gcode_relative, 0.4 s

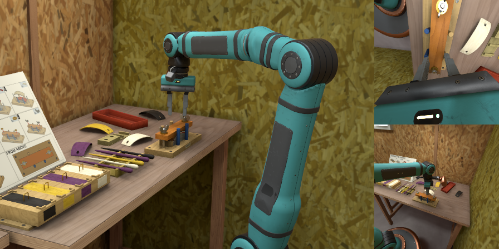R 363 -304 115, 0 1 -100, 100 7 0, 38. Camera 78 1524 590, 13 -95 -27, -99 -14 3

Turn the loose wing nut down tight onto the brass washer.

G91 G1 X-10.4 Y-36.3 Z0.0 A-0.3 B-0.2 C24.1 S38.1
